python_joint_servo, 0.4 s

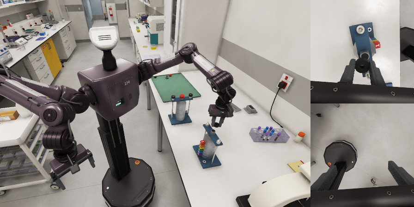R joints 15 133 -9 131 -66 37 130, 323 -378 314, 0 0 -100, 0 -100 0, 110. L joints 123 32 -129 74 -79 32 74, 577 280 284, -1 0 -100, -78 -63 1, 28. Torso joints 862. Base. Camera 775 -416 901, -56 59 -59, 73 68 -1
right.servo_j([0.269, 2.328, -0.156, 2.293, -1.155, 0.640, 2.266])
right.gripper.move(0.110)
left.servo_j([2.145, 0.565, -2.250, 1.292, -1.378, 0.555, 1.296])
left.gripper.move(0.028)
torso.move(0.862)
base.move(0.000, 0.000, 0.000)

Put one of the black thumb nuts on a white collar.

right.servo_j([0.263, 2.328, -0.153, 2.290, -1.154, 0.640, 2.266])
left.servo_j([2.064, 0.395, -2.251, 1.080, -1.376, 0.624, 1.261])
left.gripper.move(0.022)
